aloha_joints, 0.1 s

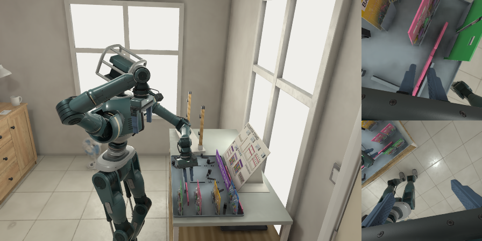R joints 166 57 -128 97 -50 115 -145, 333 -338 509, 1 0 -100, 0 -100 0, 110. L joints 57 15 -74 94 -130 79 17, 461 -46 80, 23 -26 -94, -83 -56 -4, 24. Torso joints 490. Base. Camera 779 -1202 933, -29 88 -38, 95 32 3
[0.999, 0.256, -1.295, 1.643, -2.261, 1.382, 0.292, 0.21, 2.899, 0.992, -2.238, 1.693, -0.875, 2.001, -2.524, 1.00, 0.490, 0.000, 0.000, 0.000]

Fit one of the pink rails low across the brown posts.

[1.010, 0.228, -1.299, 1.582, -2.185, 1.333, 0.131, 0.21, 2.899, 0.993, -2.238, 1.694, -0.874, 2.001, -2.524, 1.00, 0.490, 0.000, 0.000, 0.000]
